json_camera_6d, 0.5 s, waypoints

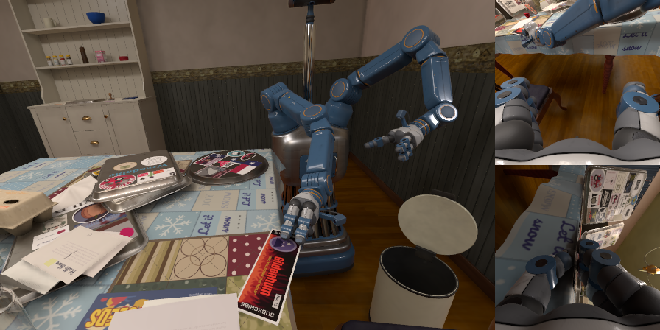R 98 148 487, -45 43 -79, -9 -90 -43, 0, tips 0 -11 116, 15 7 119, -15 8 120. L 455 -55 771, -87 49 -5, -20 -24 95, 115, tips 0 72 116, 15 -71 117, -15 -71 117. Camera 1092, -6 -92 -38
{"right": {"position": [0.098, 0.148, 0.487], "rotation": [0.888, 0.122, -0.443, -0.093, -0.897, -0.433], "gripper": 0.000, "thumb": [0.000, -0.011, 0.116], "index": [0.015, 0.007, 0.119], "middle": [-0.015, 0.008, 0.120]}, "left": {"position": [0.455, -0.055, 0.771], "rotation": [-0.455, -0.835, -0.310, -0.198, -0.244, 0.949], "gripper": 0.115, "thumb": [0.000, 0.072, 0.116], "index": [0.015, -0.071, 0.117], "middle": [-0.015, -0.071, 0.117]}}

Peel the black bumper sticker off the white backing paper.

{"right": {"position": [0.107, 0.138, 0.507], "rotation": [0.888, 0.125, -0.442, -0.074, -0.911, -0.406], "gripper": 0.000, "thumb": [0.000, -0.002, 0.109], "index": [0.015, -0.002, 0.115], "middle": [-0.015, 0.000, 0.116]}, "left": {"position": [0.455, -0.055, 0.771], "rotation": [-0.455, -0.835, -0.309, -0.197, -0.244, 0.950], "gripper": 0.115, "thumb": [0.000, 0.072, 0.116], "index": [0.015, -0.071, 0.117], "middle": [-0.015, -0.071, 0.117]}}
